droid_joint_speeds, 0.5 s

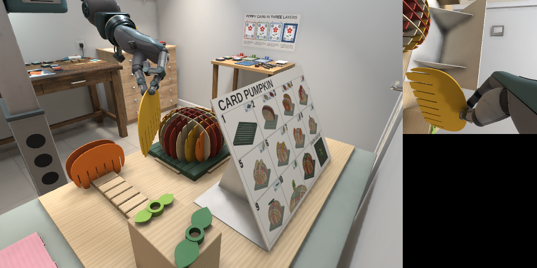R joints 88 65 84 -32 -57, 69 -731 1112, -48 -58 -66, 70 -71 11, 0, tips 15 40 125, 16 53 126, 6 44 67. Torso joints 941. Base. Camera -153 -1119 1246, 61 64 -47, 73 -68 1

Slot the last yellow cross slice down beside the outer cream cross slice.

[0.00, 0.00, 0.00, 0.00, 0.00, 1.00, 0.000, 0.000, 0.000, 0.000, 0.000, 0.000, 0.000, 0.000, 0.000, 0.000, -0.321, -0.040, 0.518]
